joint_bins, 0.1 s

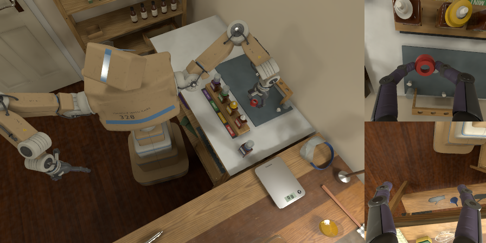R joints -14 140 24 126 -58 37 65, 301 -362 185, 0 0 -100, 0 100 0, 126, tips 0 -74 146, 0 74 147. L joints 30 132 -44 107 -71 31 106, 143 619 159, -1 1 -100, -95 -32 0, 34, tips 0 25 146, 0 -25 146. Torso joints 476. Base. Camera 617 96 1145, -42 10 -90, 25 97 -1

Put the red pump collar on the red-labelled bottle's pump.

128 128 128 128 128 128 128 255 128 128 128 128 128 128 121 131 145 136 129 134 153 39 128 128 128 128 128 128 128 128 128 128
